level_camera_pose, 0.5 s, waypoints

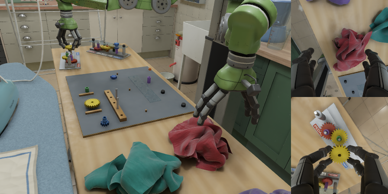R -389 369 1173, 0 100 0, -96 0 26, 39, tips 19 -27 146, 18 28 146, -18 28 146, -18 -27 146. L 231 332 493, 0 100 0, -100 0 -9, 126, tips 18 74 147, 18 -74 147, -18 -74 147, -18 74 147. Base. Camera 454, 2 49 87, 100 -4 0
R403592543500600500404500526039t500500500i500500500m500500500r500500500 L558583373500600500400500491126t500500500i500500500m500500500r500500500 B500500500

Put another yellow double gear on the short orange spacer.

R403596543500600500404500526024t500513496i501480494m501480495r501519495
